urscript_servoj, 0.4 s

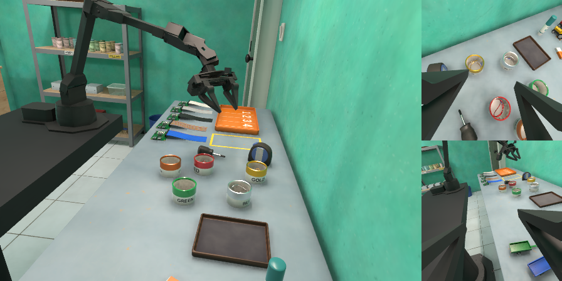R joints -1 -15 143 81 74 49, 307 -283 221, 14 95 -29, 99 -12 9, 66. L joints 8 22 83 37 45 123, 611 306 195, 49 -49 -72, -71 -70 0, 59. Camera 624 -410 407, -6 91 -40, 99 10 7
servoj([-0.0261, -0.2565, 2.4912, 1.4072, 1.2945, 0.8556]) # right
rq_move(0) # right
servoj([0.1408, 0.3777, 1.4439, 0.6411, 0.7771, 2.1427]) # left
rq_move(27) # left

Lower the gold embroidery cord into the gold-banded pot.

halt
